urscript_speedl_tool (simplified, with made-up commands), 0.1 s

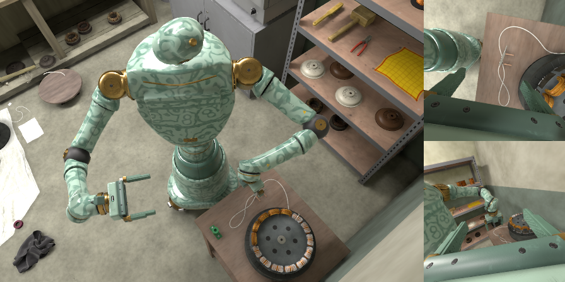R -246 940 331, 97 7 22, 22 2 -98, 110. L 101 1227 474, 10 98 15, 56 8 -83, 110. Base. Camera 1380, -4 88 48, 100 5 0

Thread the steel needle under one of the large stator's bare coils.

right: speedl(in_tool([0.000, 0.000, 0.000, 0.00, 0.00, 0.00]), a=5)
right: rq_move(0)
left: speedl(in_tool([0.085, 0.029, -0.004, -0.07, 0.39, -0.14]), a=5)
left: rq_move(0)
set_base([0.000, 0.000, 0.00])
